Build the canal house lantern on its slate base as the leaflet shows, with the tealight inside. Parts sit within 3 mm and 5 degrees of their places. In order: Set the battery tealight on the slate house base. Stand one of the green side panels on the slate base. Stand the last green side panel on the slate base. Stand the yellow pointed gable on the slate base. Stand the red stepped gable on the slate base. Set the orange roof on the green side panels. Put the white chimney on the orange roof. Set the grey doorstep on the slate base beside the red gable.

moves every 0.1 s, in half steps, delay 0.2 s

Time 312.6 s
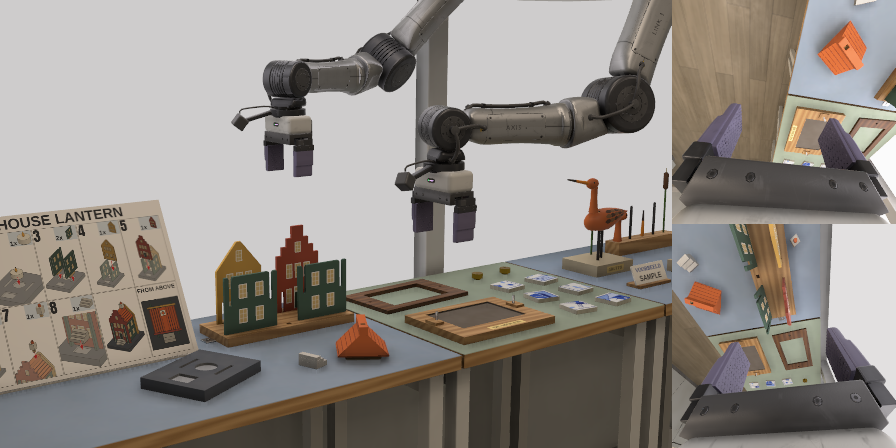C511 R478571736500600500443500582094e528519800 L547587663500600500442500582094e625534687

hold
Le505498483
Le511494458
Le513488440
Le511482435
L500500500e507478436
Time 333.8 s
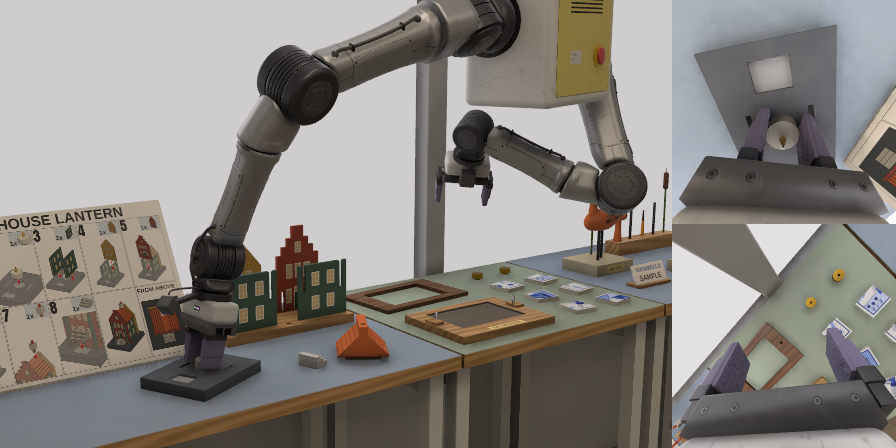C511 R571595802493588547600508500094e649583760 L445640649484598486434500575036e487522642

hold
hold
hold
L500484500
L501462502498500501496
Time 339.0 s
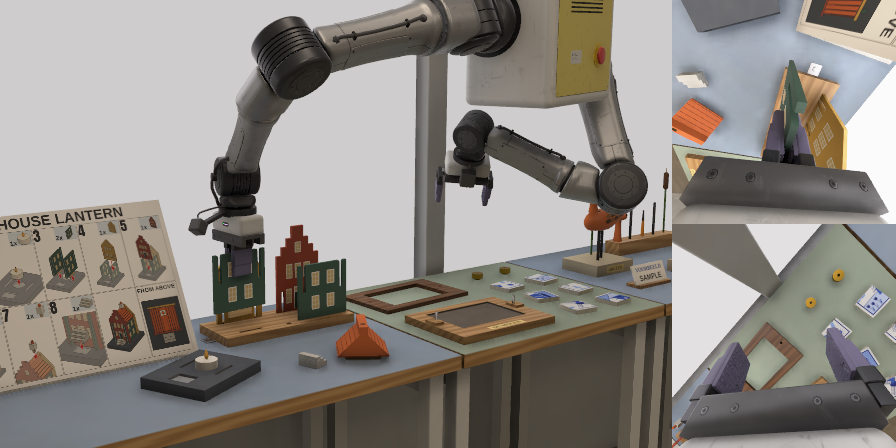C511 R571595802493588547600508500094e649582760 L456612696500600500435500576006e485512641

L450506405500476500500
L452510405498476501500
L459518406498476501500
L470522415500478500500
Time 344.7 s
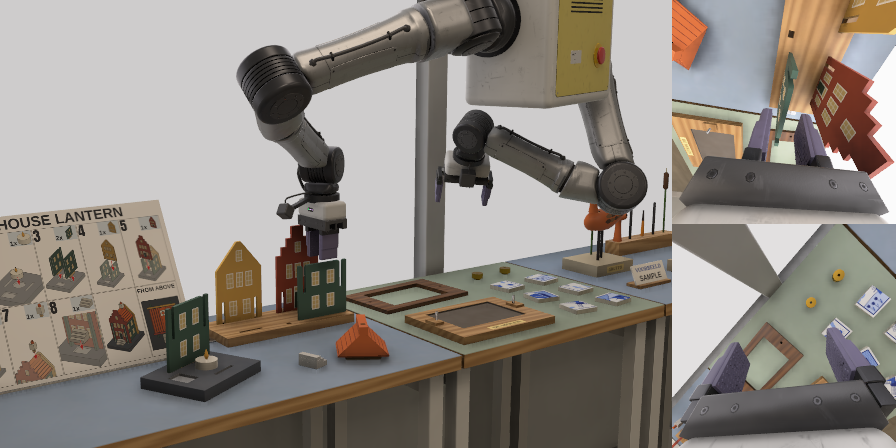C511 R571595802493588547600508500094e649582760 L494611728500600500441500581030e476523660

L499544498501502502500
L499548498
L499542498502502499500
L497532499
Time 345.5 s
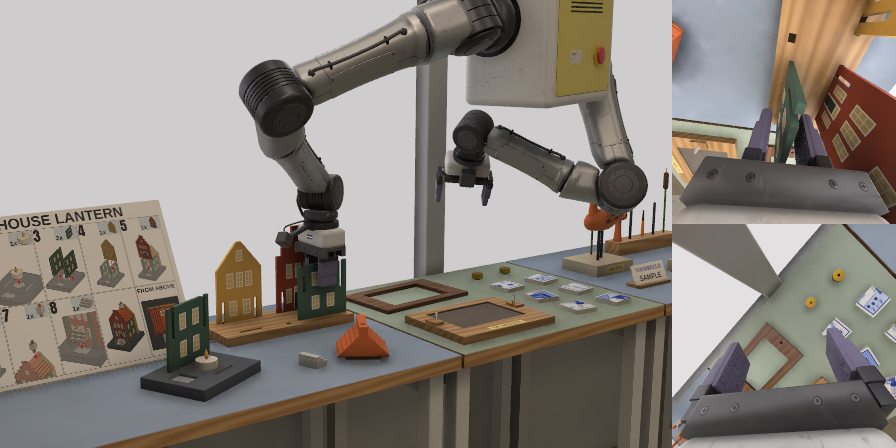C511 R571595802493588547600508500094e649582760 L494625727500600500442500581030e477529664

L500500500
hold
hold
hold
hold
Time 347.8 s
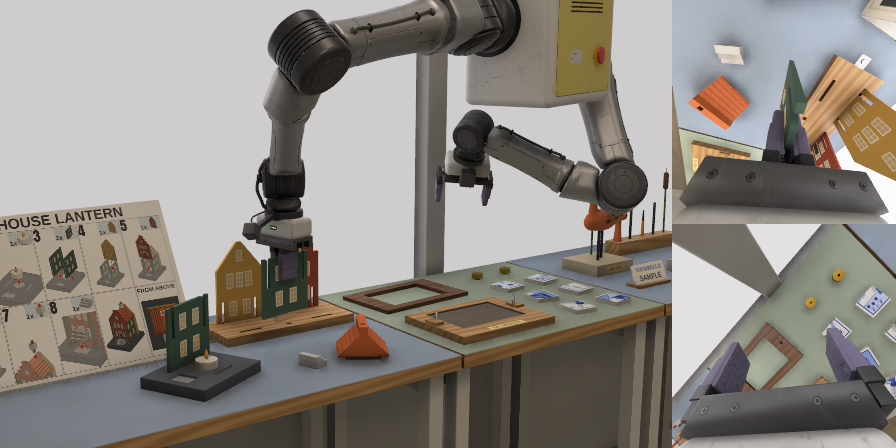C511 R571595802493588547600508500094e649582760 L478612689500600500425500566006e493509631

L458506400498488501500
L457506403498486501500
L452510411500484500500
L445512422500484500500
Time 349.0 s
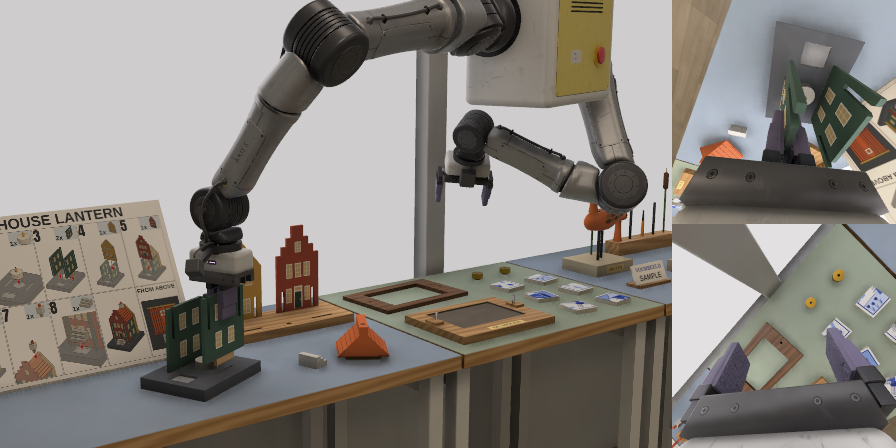C511 R571595802493588547600508500094e649582760 L455618646500600500412500547006e499506625

L498514501
L500516500
L500514500
L500514500
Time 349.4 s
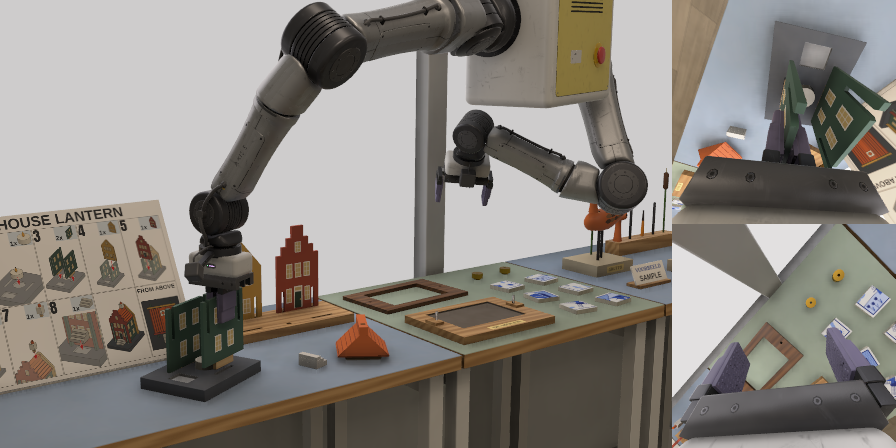C511 R571595802493588547600508500094e649582760 L454620646500600500412500547006e498507626

L500516500
L500516500e491504510
L500514500e491504510
Le494502506
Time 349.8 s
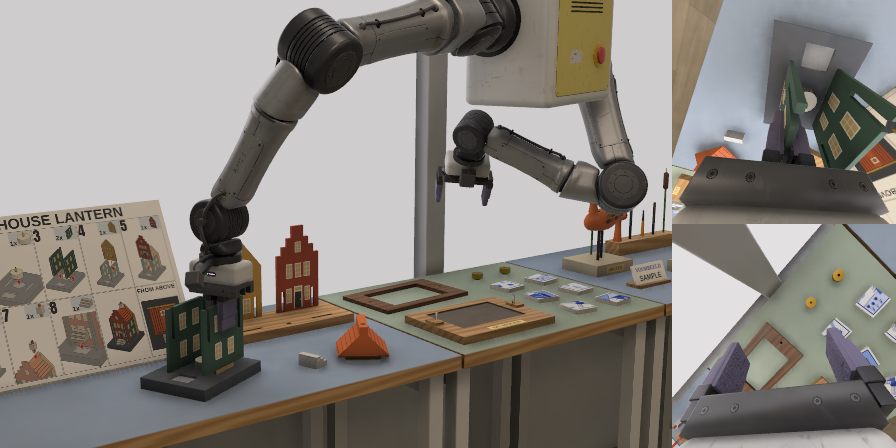C511 R571595802493588547600508500094e649582760 L454623646500600500412500547006e496509628

hold
L500502500
hold
L500502500500500500519
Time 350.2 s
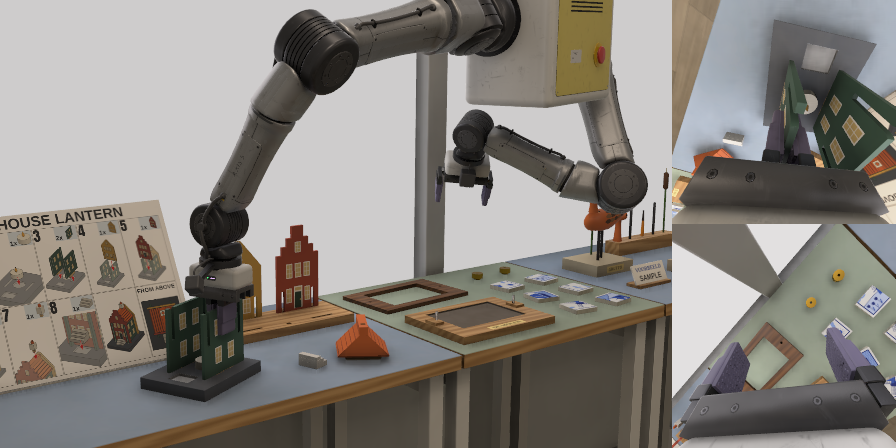C511 R571595802493588547600508500094e649582760 L454624646500600500412500547006e495509629

hold
hold
hold
hold
hold
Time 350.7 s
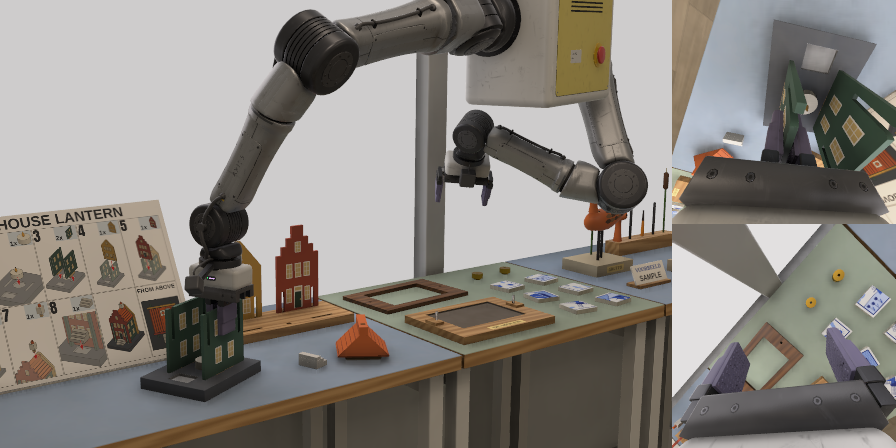C511 R571595802493588547600508500094e649582760 L454624646500600500412500547011e495509629

hold
hold
hold
hold
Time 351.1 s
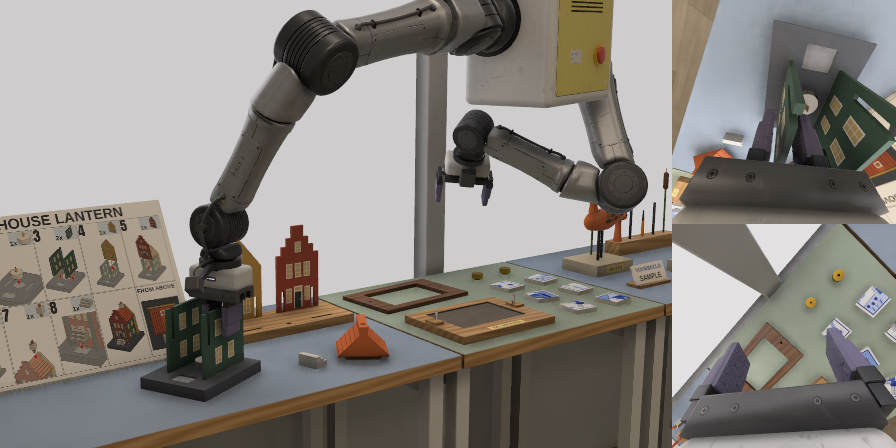C511 R571595802493588547600508500094e649582760 L454625646500600500412500547025e495509629

L500476500
L500452500
L501438502
L500436511500502500500
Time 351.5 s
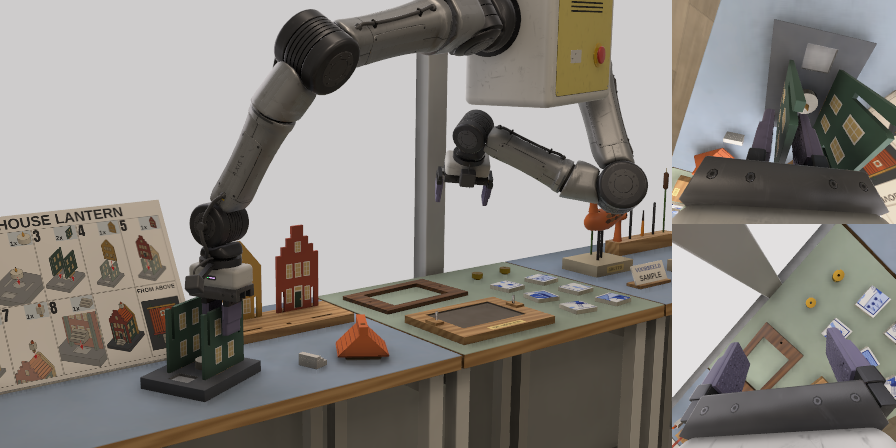C511 R571595802493588547600508500094e649582760 L454623646500600500412500547025e496508628

L498440541500508500500
L493444570500512500503
L492454592502514499500
L494462602502514499505
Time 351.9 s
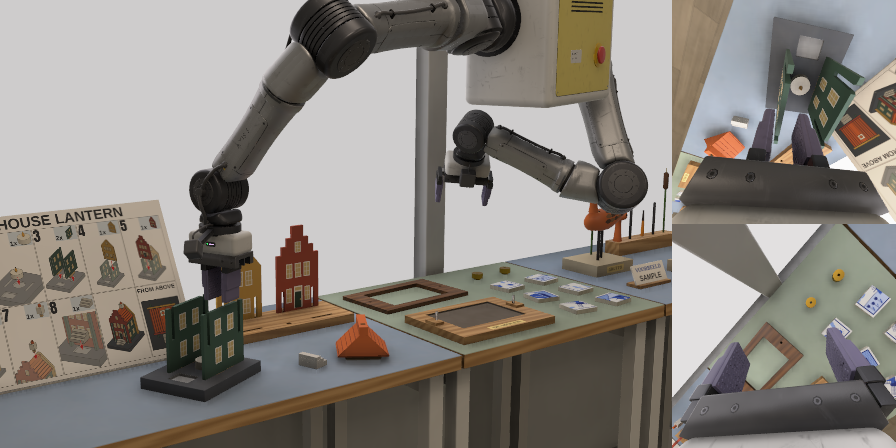C511 R571595802493588547600508500094e649582760 L454611648500600500412500548025e502502623

L496470608500518500500
L496476609500520500500
L496482609500522500500
L498484609500522500500
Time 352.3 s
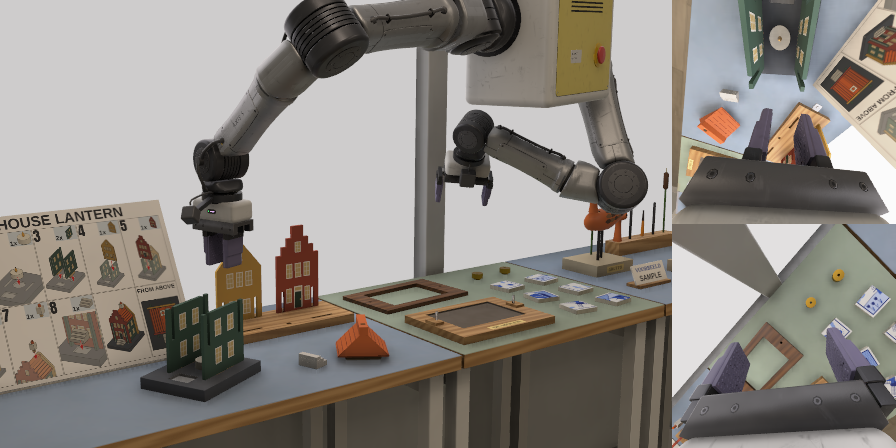C511 R571595802493588547600508500094e649582760 L453600671500600500419500559030e498503626

L499486613500522500500e450512556
L499488611500522500500e448508563
L501496606500520500500
L505506598500518500500
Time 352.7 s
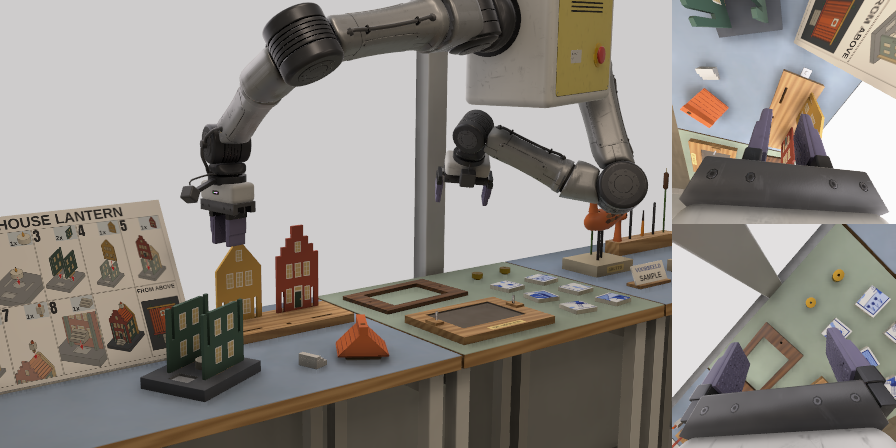C511 R571595802493588547600508500094e649582760 L452597692500600500429500570030e488507636

L506516578500514500500
L505518556502510499500
L504512528
hold
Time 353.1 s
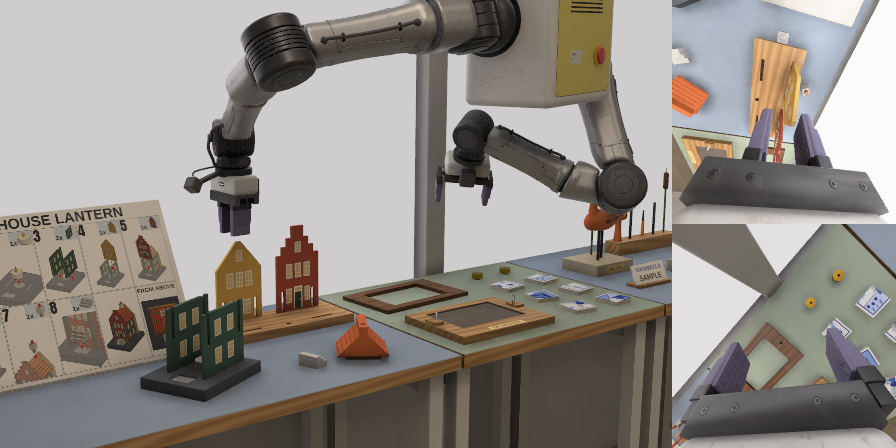C511 R571595802493588547600508500094e649582760 L453597716500600500440500580030e479510650

hold
hold
L499520498
L499540498
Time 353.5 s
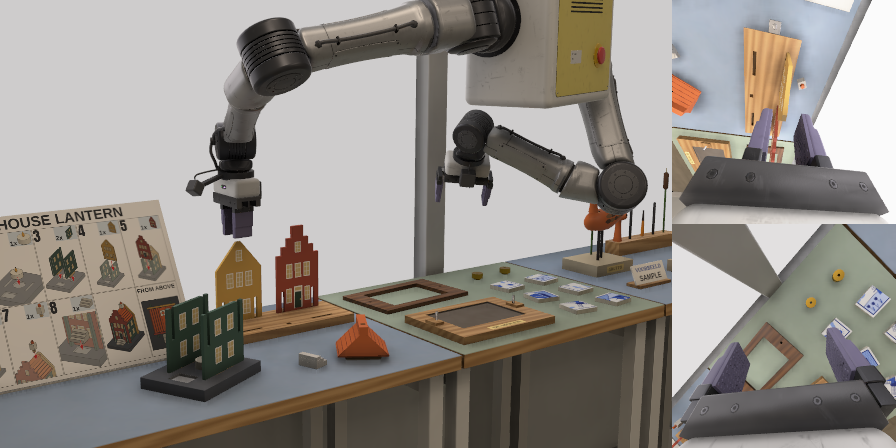C511 R571595802493588547600508500094e649582760 L453599720500600500442500581030e477512653

L500552500
L500554500
L500548500
L500538500
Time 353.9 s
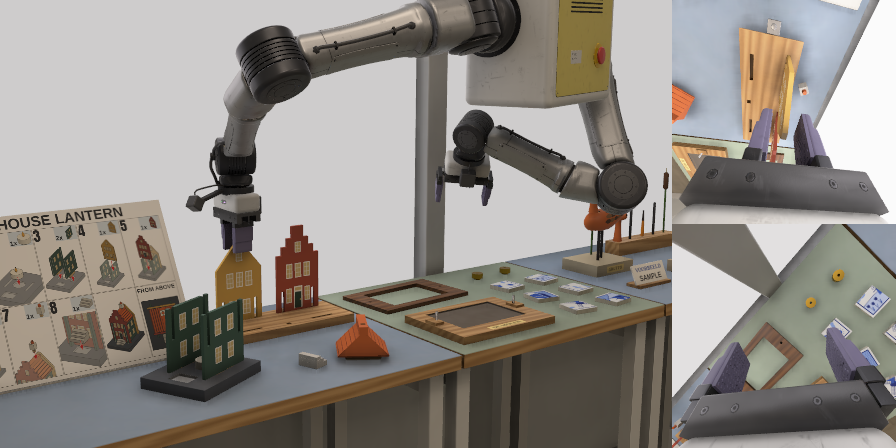C511 R571595802493588547600508500094e649582760 L453608720500600500442500582030e477515655

L500522500e496506512
hold
L498500501
L500500500500500500471
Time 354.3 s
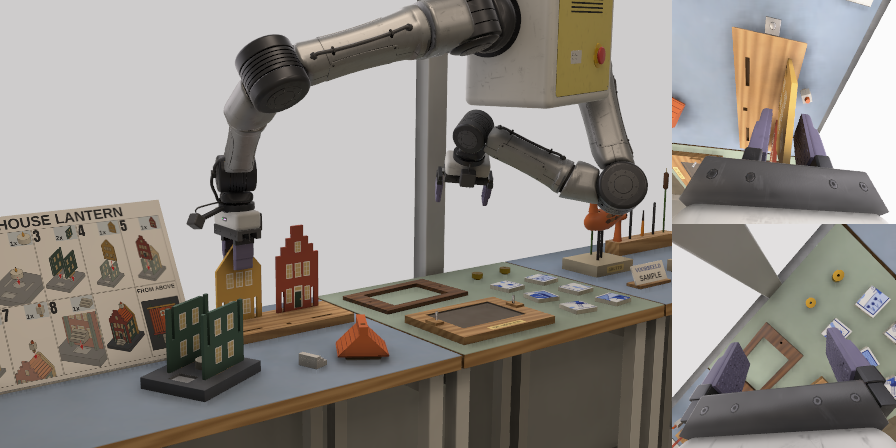C511 R571595802493588547600508500094e649582760 L453615720500600500442500581030e476519659

hold
hold
hold
hold
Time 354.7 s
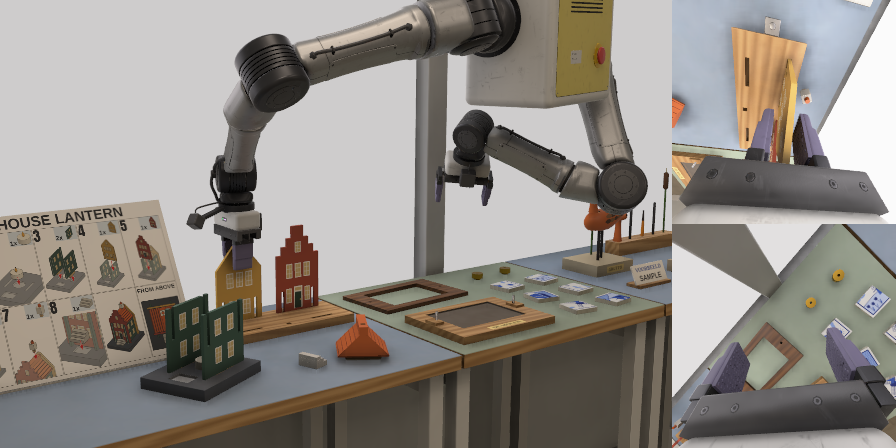C511 R571595802493588547600508500094e649582760 L453615720500600500442500581022e476518659

hold
hold
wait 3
L500480500
L499458498500502500500
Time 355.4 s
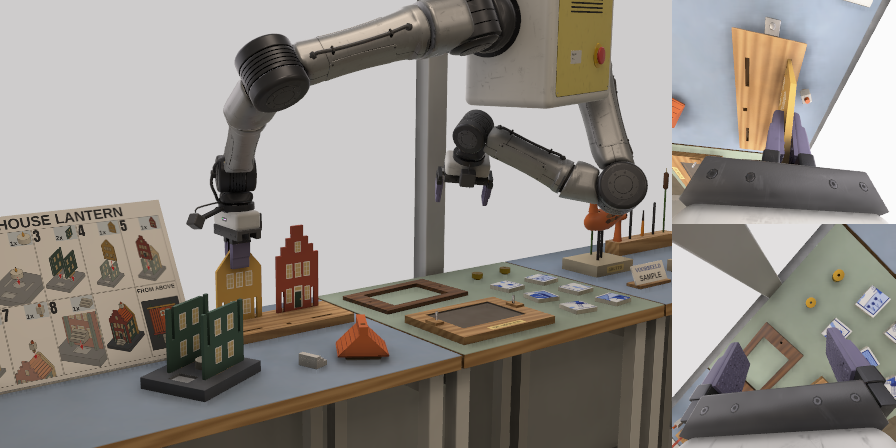C511 R571595802493588547600508500094e649582760 L453614720500600500442500581006e476518659

L497444486500510500500
L499440473500520500500
L502442457500528500500
L500446445500534500500
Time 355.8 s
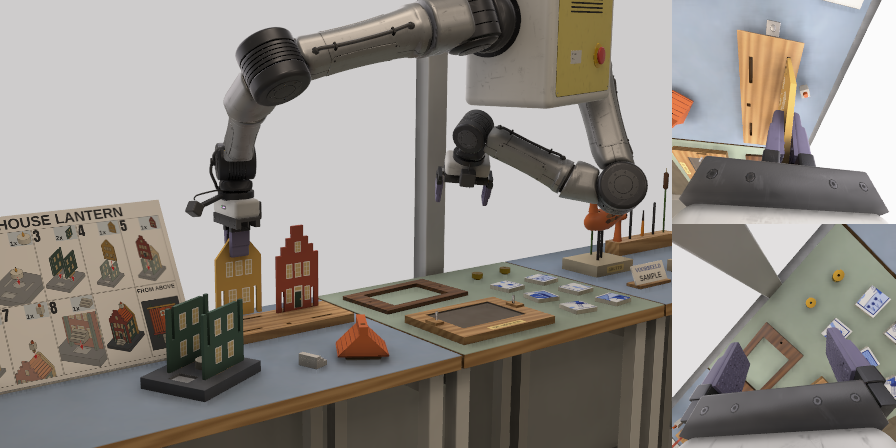C511 R571595802493588547600508500094e649582760 L453607719500600501445499583006e477515655

L499452437499536498500
L498454435497536499500
L501458430498536501500
L500460428500536500500
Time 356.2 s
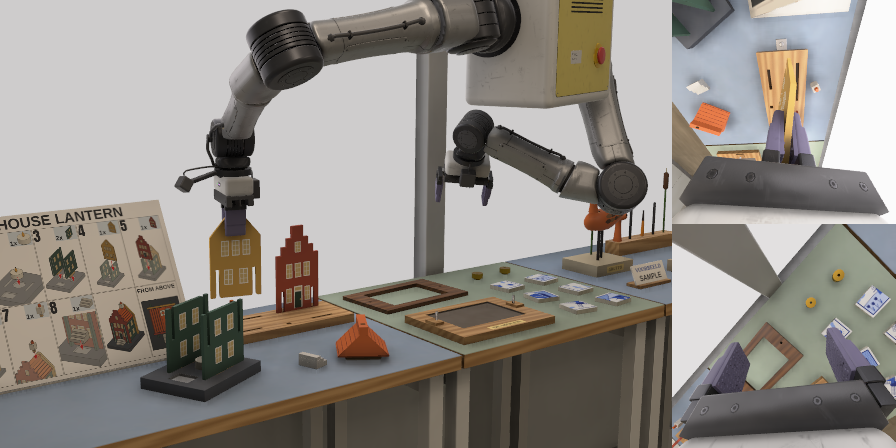C511 R571595802493588547600508500094e649582760 L453595707500600501466499594006e483508643

L501462423500536500500
L499462424500536500500
L499464424500536500500
L499466424500536500500
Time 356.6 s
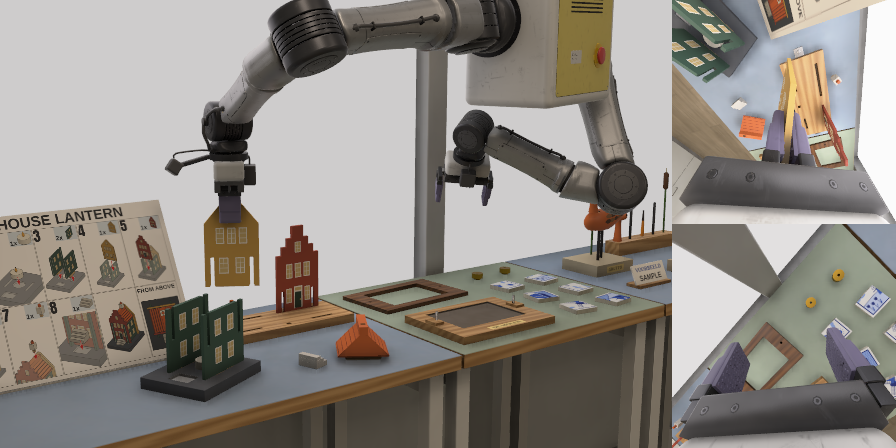C511 R571595802493588547600508500094e649582760 L453587694500600500490500599006e493503630

L497472427500538500500
L496478427499536498500
L495490432498534501500
L495502438498532501500
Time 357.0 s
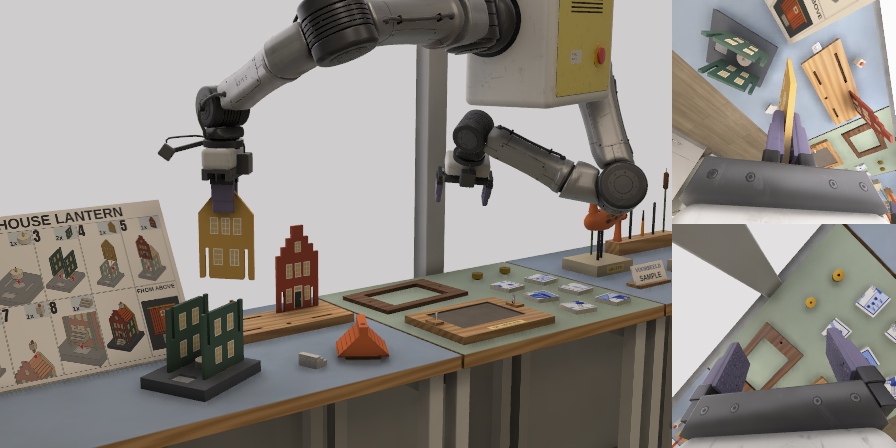C511 R571595802493588547600508500094e649582760 L453579675500600501521499598006e504499620

L496510453500526500500e519502489
Re500500500 L495514468500518500500e511506494
L498510484
hold
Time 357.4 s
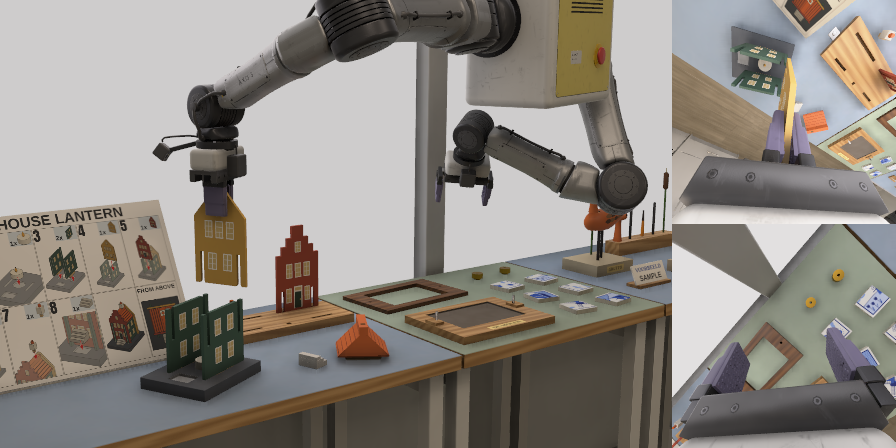C511 R571595802493588547600508500094e648583760 L452578663500600500541500591006e510498616

hold
hold
L498510501500502500500
L497520503
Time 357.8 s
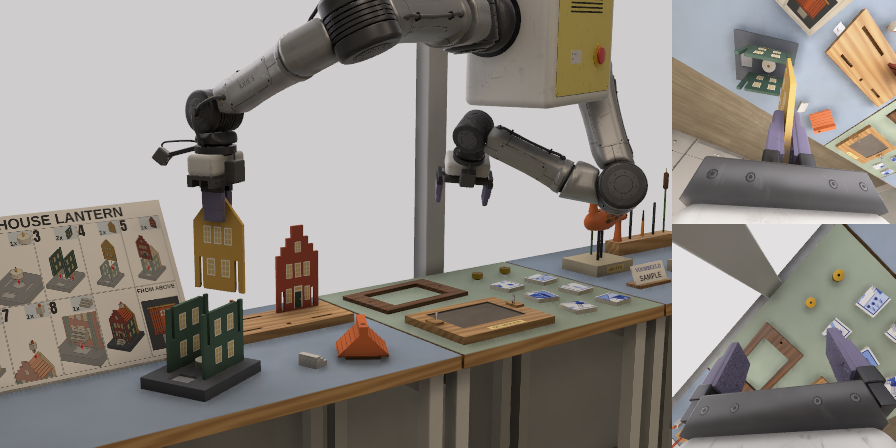C511 R571595802493588547600508500094e649582760 L452580660500600500546500589006e511498616

L499528503
L500534500
L499546498
L500554500
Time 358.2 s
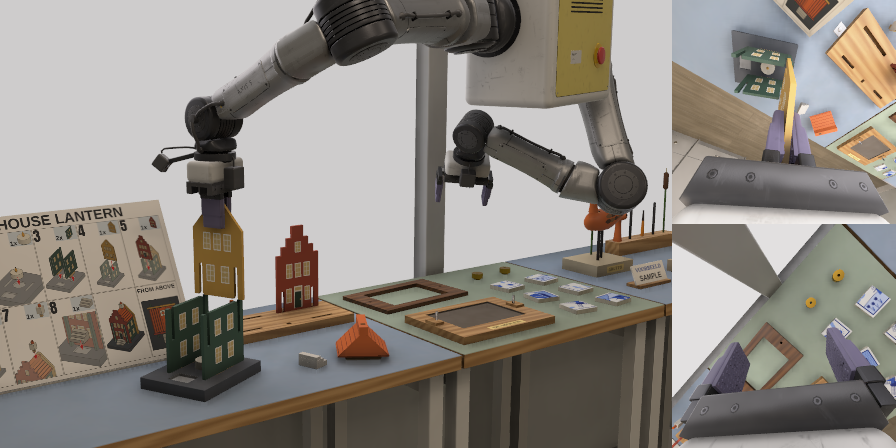C511 R571595802493588547600508500094e649582760 L451583660500600500547500588006e509499617

L500550500
L500542500
L500540500
L500544500
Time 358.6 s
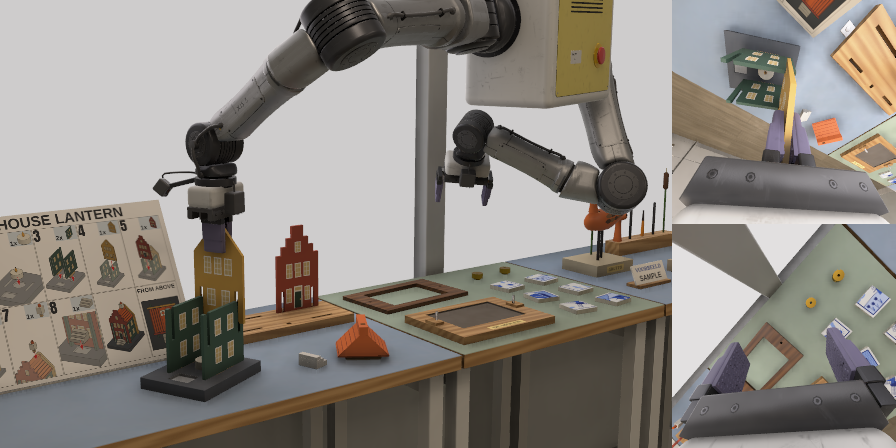C511 R571595802493588547600508500094e649582760 L451594660500600500547500588006e504500620

L500550500
L500550500
L500540500
L500528500
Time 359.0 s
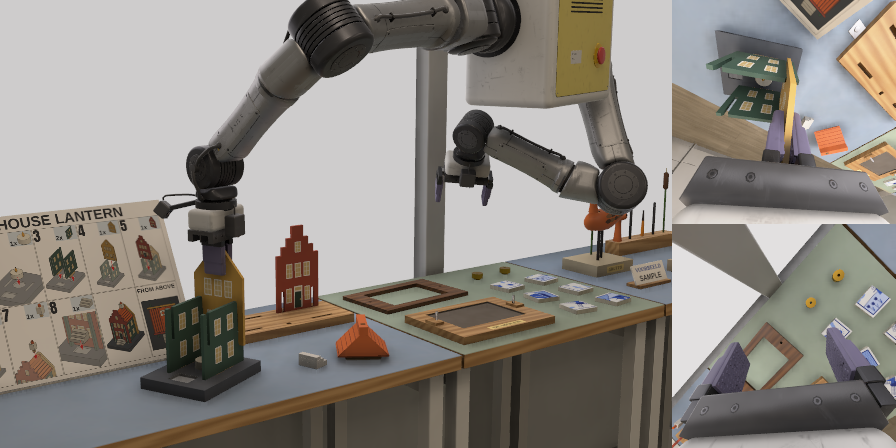C511 R571595802493588547600508500094e649582760 L451603660500600500547500588006e500503624

L500514500
hold
hold
L500500500500500500518
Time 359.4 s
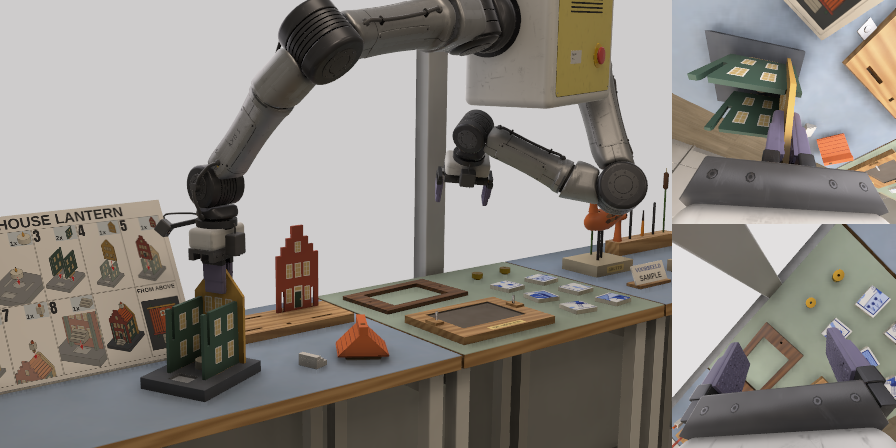C511 R571595802493588547600508500094e649582760 L451611660500600500547500588006e497505627

hold
hold
hold
hold
hold
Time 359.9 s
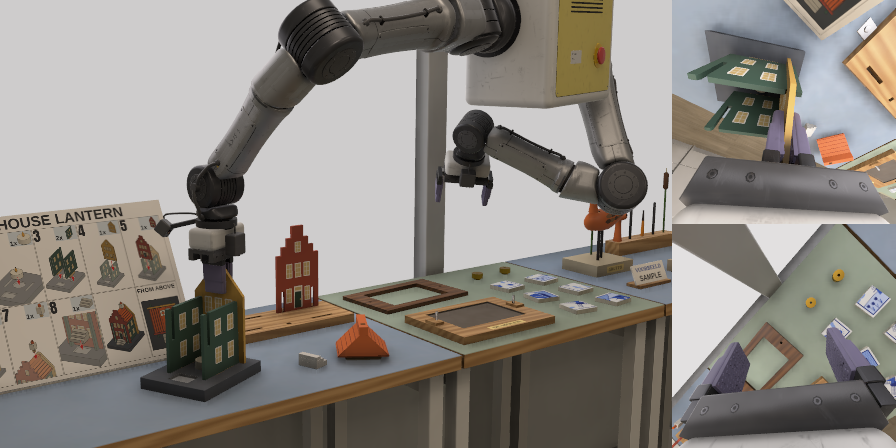C511 R571595802493588547600508500094e649582760 L451611660500600500547500588007e497505627

hold
hold
L500480500
L500458500
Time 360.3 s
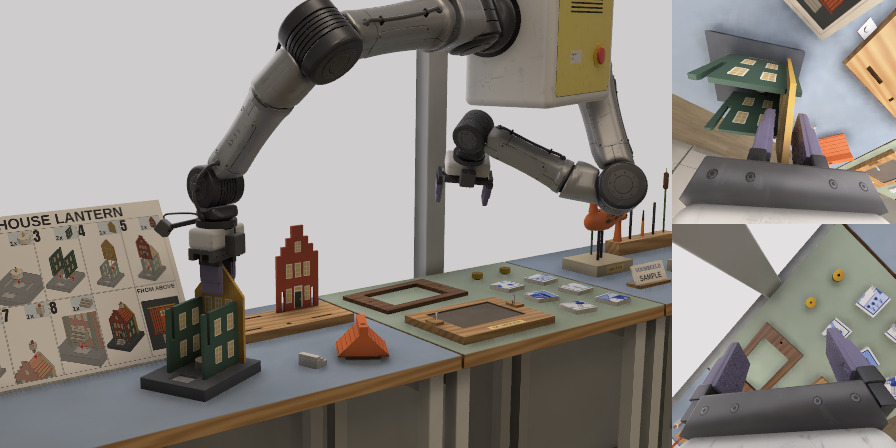C511 R571595802493588547600508500094e649582760 L451611660500600500547500588024e497505627

L499440498500498500500
L501430502500496500500
L507430519500486500500
L513438538500476500503
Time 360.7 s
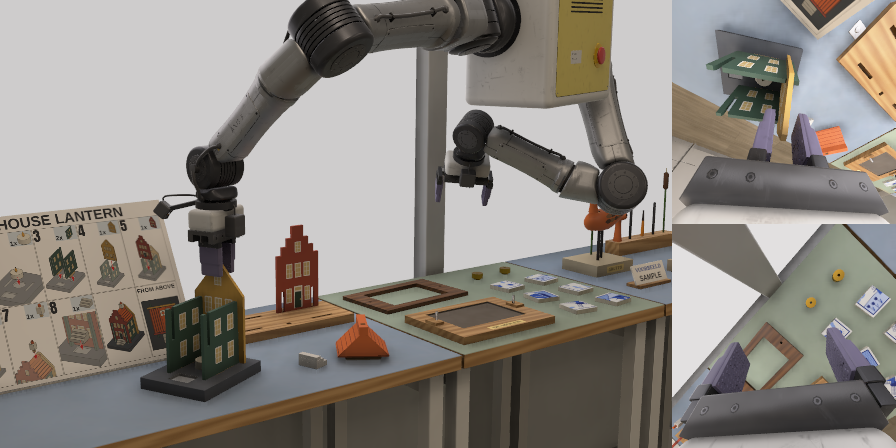C511 R571595802493588547600508500094e649582760 L451601660500600500546500589024e500502624

L523456564500470500500
L530474585500466500504
L532488597500466500500
L534496596500464500506
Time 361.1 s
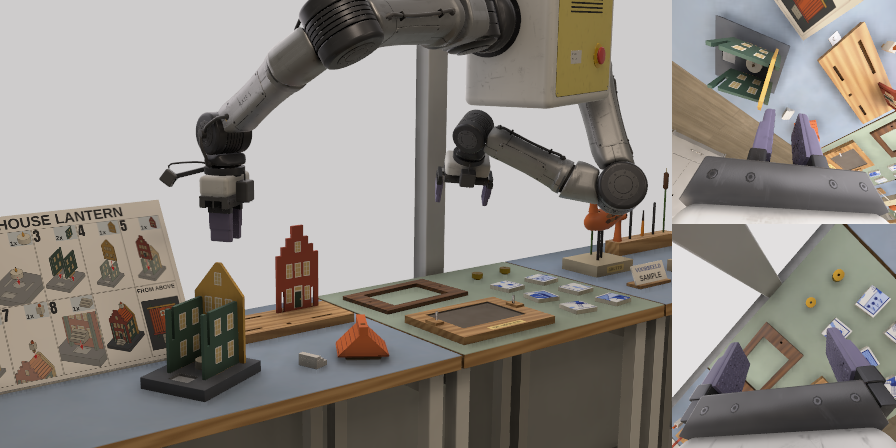C511 R571595801493588547600508500094e649582760 L455589670499600500529500596024e504500620

L533500594501464497500
L534502596502464499500e450514545
L534504596500464500500e448512552
L534504596500464500500e447514559
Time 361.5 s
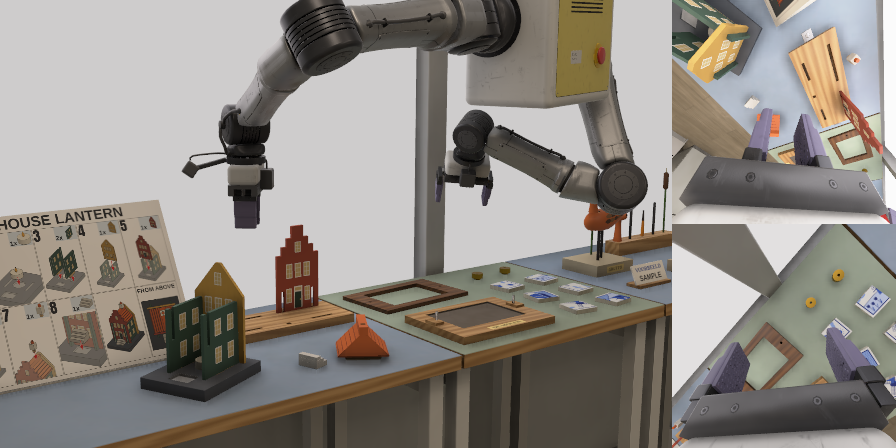C511 R571595802493588547600508500094e649582760 L461588689500600500506500600030e497502627

L536508596500464500500e447516565
L533506594500464500500
L534506596502464499500
L535510594502464499500
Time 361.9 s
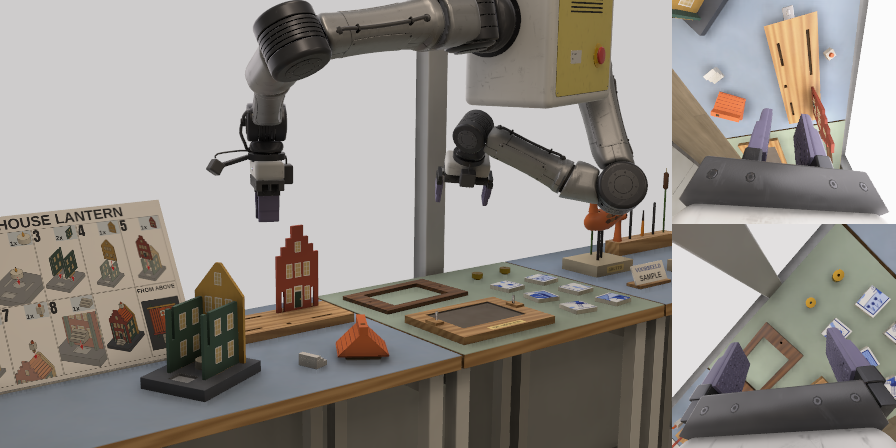C511 R571595802493588547600508500094e649582760 L470589712500600499476501597030e485505639

L536516589500466500500
L535520581500468500500
L529522564500474500500e476522564
L522520543502482499500
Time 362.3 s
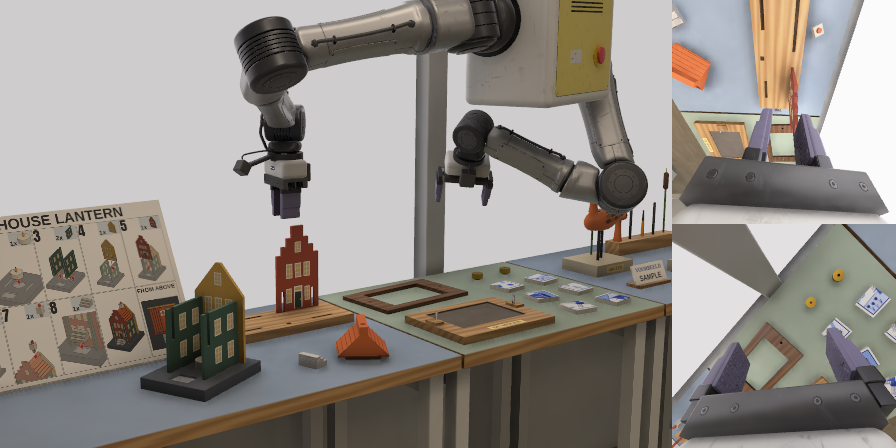C511 R571595802493588547600508500094e649582760 L477592732500600499452500587030e476511656

L512512521
L504504505500498500500
hold
hold
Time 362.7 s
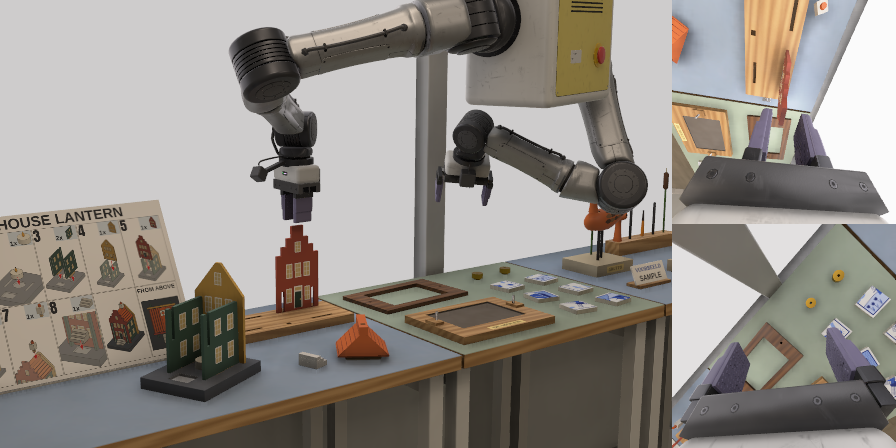C511 R571595802493588547600508500094e649582760 L481595741500600500442500582030e472515666

hold
hold
L499518498
L499538498
L501552497
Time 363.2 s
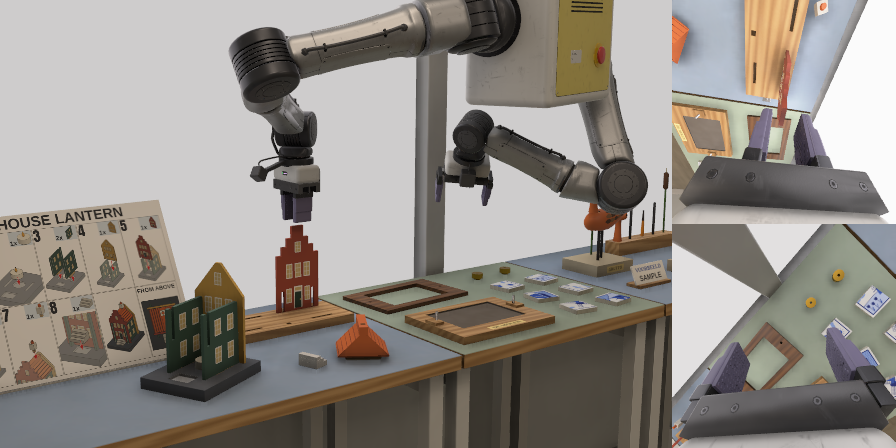C511 R571595802493588547600508500094e649582760 L481595740500600500442500582030e472515666

L499554496
L499548496
L499538498
L499520498
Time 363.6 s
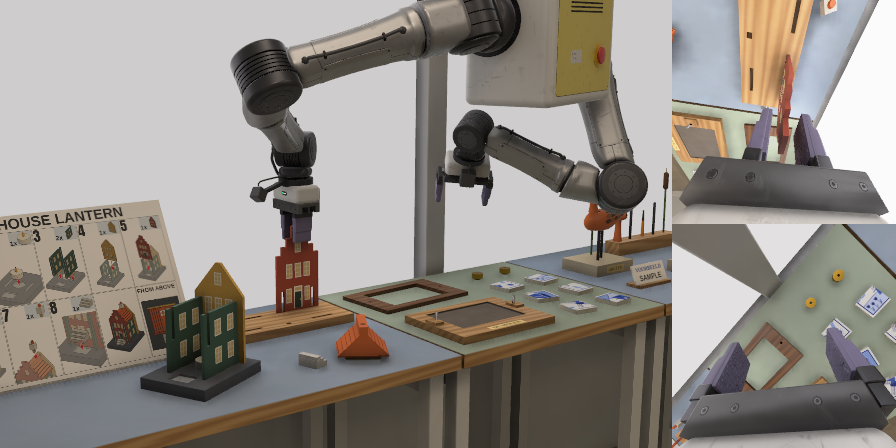C511 R571595802493588547600508500094e649582760 L481607740500600500442500582030e473520668

L502506499
hold
L500500500500500500471
Le497494503
hold
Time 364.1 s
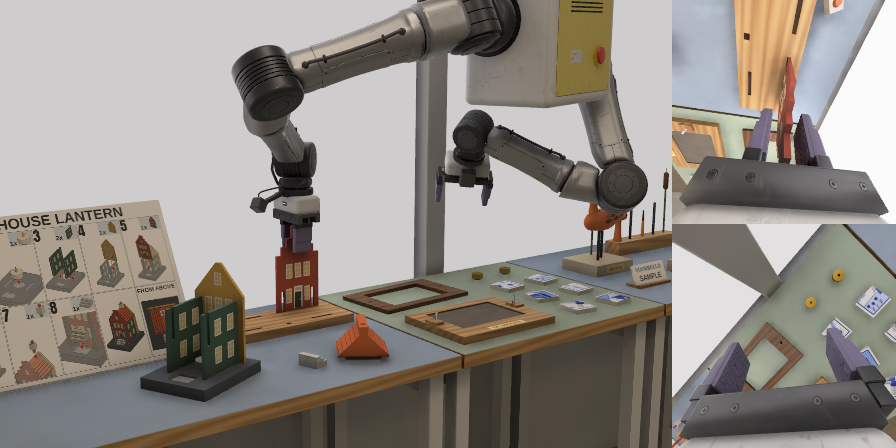C511 R571595802493588547600508500094e649582760 L481610740500600500442500582030e473523669

hold
hold
hold
hold
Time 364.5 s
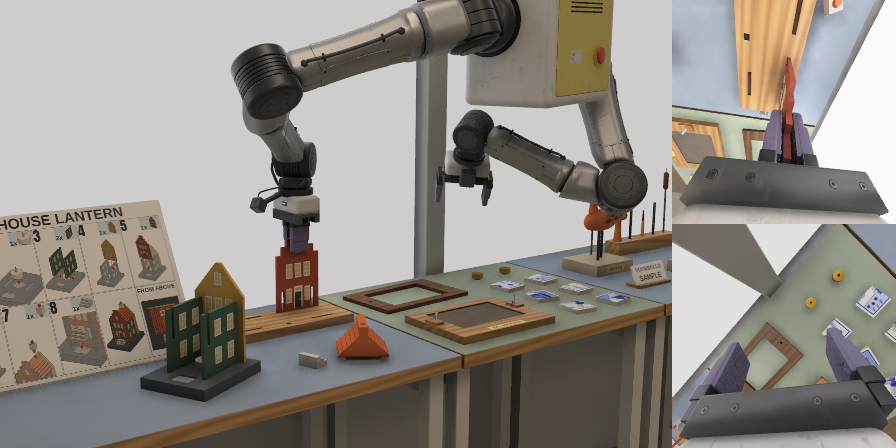C511 R571595802493588547600508500094e649582760 L481610740500600500442500582006e473522670

hold
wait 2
L500478500
L499456498
L494442483500506500500
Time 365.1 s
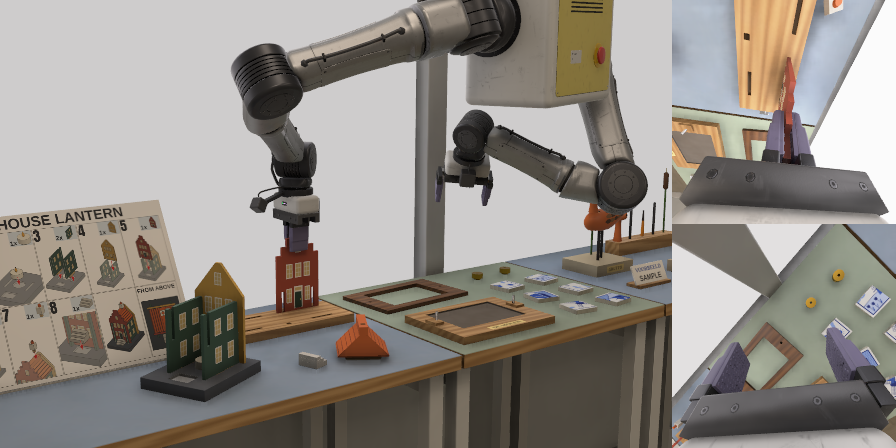C511 R571595802493588547600508500094e649582760 L481610740500600500442500582006e473522670

L488438466500514500500
L481434445500520500500
L473434429500522500500
L469438420500524500500
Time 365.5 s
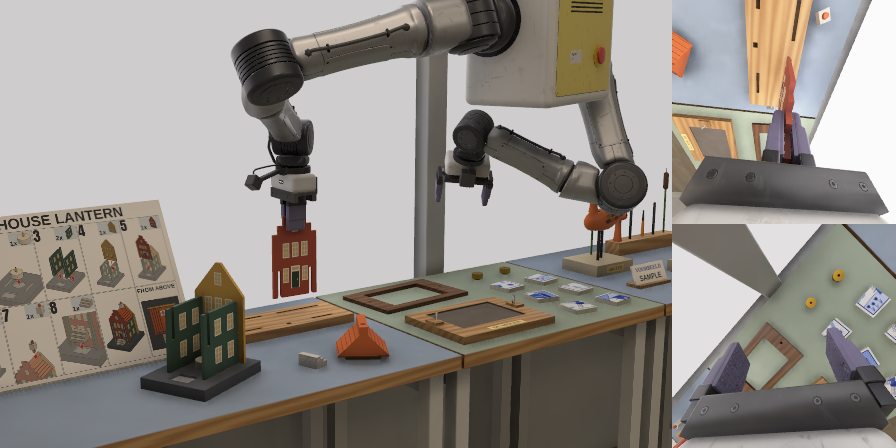C511 R571595802493588547600508500094e649582760 L480599736500600500446500584006e474516663

L468442416500524500500
L467446414500524500500
L467448414497524499500
L467448414497524499500
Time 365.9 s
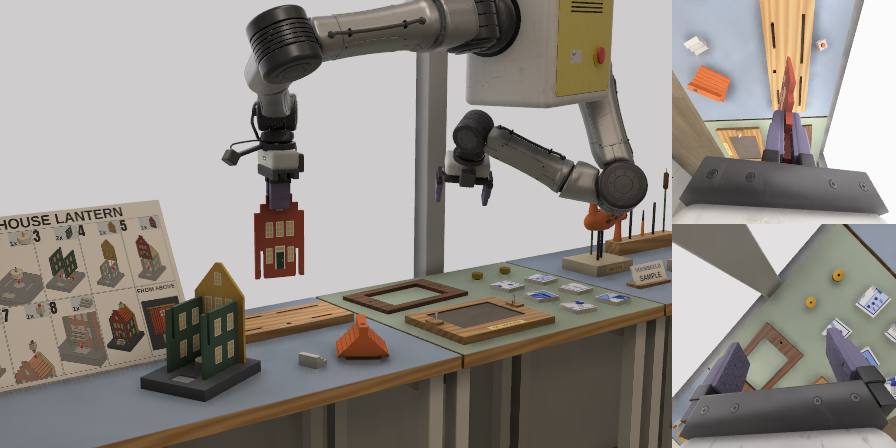C511 R571595802493588547600508500094e649582760 L473584717500600501464499593006e482507644

L466448415500524500500
L467450412500524500500
L467452412500526500500
L464454411500526500500
